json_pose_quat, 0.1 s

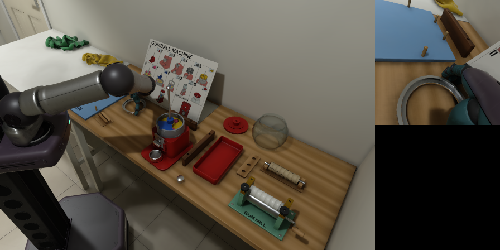R 395 344 11, -25 1 -97, -10 99 4, 96, tips 15 -27 115, 21 119 116, 4 120 116, -12 122 113, -28 115 94. Base. Camera 485 -736 823, 13 73 -67, 99 -17 0
{"arm": {"position": [0.395, 0.344, 0.011], "rotation": [0.127, 0.052, -0.990, -0.012], "gripper": 0.096, "thumb": [0.015, -0.027, 0.115], "index": [0.021, 0.119, 0.116], "middle": [0.004, 0.120, 0.116], "ring": [-0.012, 0.122, 0.113], "little": [-0.028, 0.115, 0.094]}, "base": [0.000, 0.000, 0.000]}

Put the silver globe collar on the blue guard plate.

{"arm": {"position": [0.395, 0.344, 0.006], "rotation": [0.126, 0.053, -0.991, -0.012], "thumb": [0.015, -0.026, 0.115], "index": [0.021, 0.120, 0.115], "ring": [-0.013, 0.122, 0.113], "little": [-0.028, 0.117, 0.091]}}
